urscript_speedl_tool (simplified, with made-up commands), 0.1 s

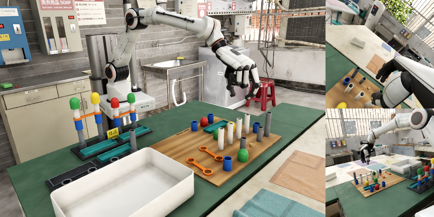R 299 281 901, 4 100 -2, 71 -4 -70, 48, tips 22 32 176, 34 101 178, 9 101 178, -14 57 94, -30 56 84. Base. Camera 1317, -2 34 94, 100 6 0

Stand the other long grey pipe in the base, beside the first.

speedl(in_tool([0.181, 0.126, 0.096, -0.04, -0.05, -0.08]), a=5)
rq_move(166)
set_thumb([0.000, 0.000, 0.000])
set_index([0.000, 0.000, 0.000])
set_middle([0.000, 0.000, 0.000])
set_ring([0.000, 0.000, 0.000])
set_little([0.000, 0.000, 0.000])
set_base([0.000, 0.000, 0.00])
